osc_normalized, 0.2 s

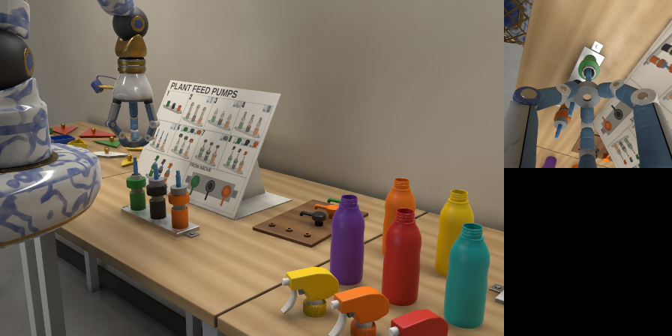R 362 88 171, -4 1 -100, 100 -4 -4, 26, tips 0 -22 144, 16 11 144, -19 9 144. Base. Camera -274 -954 435, 67 70 -27, 72 -69 -1

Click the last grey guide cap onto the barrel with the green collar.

[-0.003, 0.000, -0.115, 0.005, -0.005, 0.000, 0.65, 0.000, 0.000, 0.000, 0.000, 0.000, 0.000, 0.000, 0.000, 0.000, 0.000, 0.000, 0.000]
